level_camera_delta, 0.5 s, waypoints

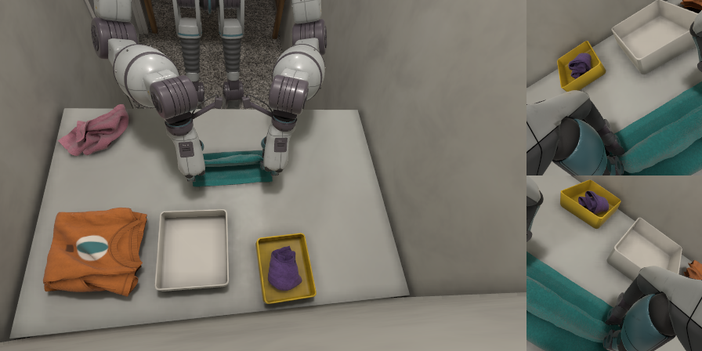R -99 766 378, -2 96 27, 15 27 -95, 0, tips 22 45 154, 31 65 155, 6 63 155. L 108 764 403, -7 96 26, -13 -27 95, 0, tips 19 -44 154, 29 -63 155, 6 -62 154. Base. Camera 822, 12 90 42, 99 -13 0

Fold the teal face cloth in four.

R500509494509499501500t503530488i498482492m501491495 L500509494508500501500t506470488i499521491m501507496 B501500500
